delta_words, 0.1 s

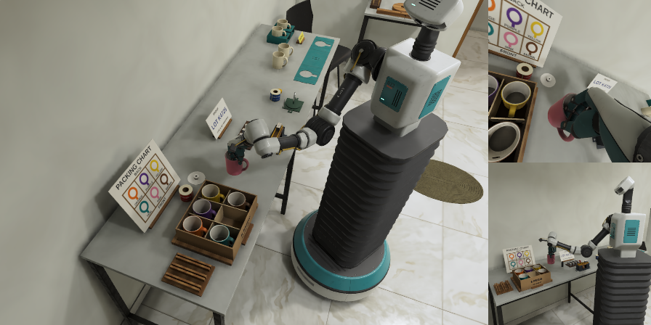R -13 1030 978, 8 99 -7, -69 11 72, 0, tips 17 36 126, 24 51 121, 4 51 118, -10 40 66, -21 39 60. Base. Camera 1227, 1 73 68, 100 -1 0

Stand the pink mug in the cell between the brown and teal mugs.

R up 1 away 2 tipaway 0t500534484i496488493m501489492r500500499l500500500 B537539508
